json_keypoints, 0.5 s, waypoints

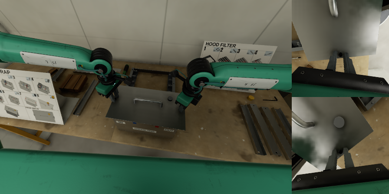R 414 -150 181, 0 -1 -100, 77 -64 1, 18. L 453 173 181, -1 0 -100, -91 41 1, 18. Base. Head 3 53. Camera 129 4 636, 59 3 -80, 5 -100 0
{"right": {"points": [413.5, -149.3, 301.3, 399.0, -137.7, 181.2, 428.6, -162.1, 181.4]}, "left": {"points": [453.3, 172.9, 300.7, 435.1, 180.6, 180.8, 470.2, 165.0, 180.6]}, "base": [0.0, 0.0, 0.000], "head": [0.052, 0.931]}

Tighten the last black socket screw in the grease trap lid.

{"right": {"points": [414.0, -149.3, 300.5, 409.2, -140.6, 180.5, 418.6, -158.7, 180.6]}, "left": {"points": [452.7, 172.4, 300.8, 444.8, 180.1, 180.8, 458.8, 165.1, 180.7]}}
